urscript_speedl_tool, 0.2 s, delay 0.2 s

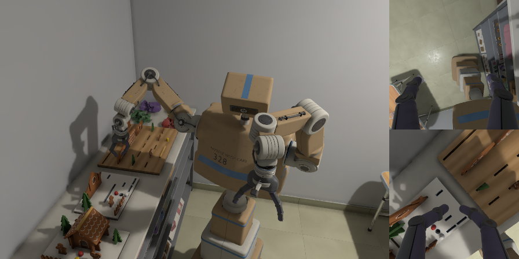R -371 937 1294, -17 98 12, 80 6 59, 20, tips 0 -19 146, 0 18 147. L 220 694 682, 0 100 0, -88 0 47, 126, tips 0 75 146, 0 -74 147. Base. Camera 1094, 2 51 86, 100 -3 0

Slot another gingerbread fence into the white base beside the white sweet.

speedl(in_tool([0.001, 0.001, 0.003, 0.02, -0.02, -0.01]), a=5) # right
rq_move(214) # right
set_thumb([0.000, 0.000, 0.000]) # right
set_index([0.000, 0.000, 0.000]) # right
speedl(in_tool([0.002, 0.000, 0.000, 0.00, 0.00, 0.00]), a=5) # left
rq_move(0) # left
set_thumb([0.000, 0.000, 0.000]) # left
set_index([0.000, 0.000, 0.000]) # left
set_base([0.000, 0.000, 0.00])
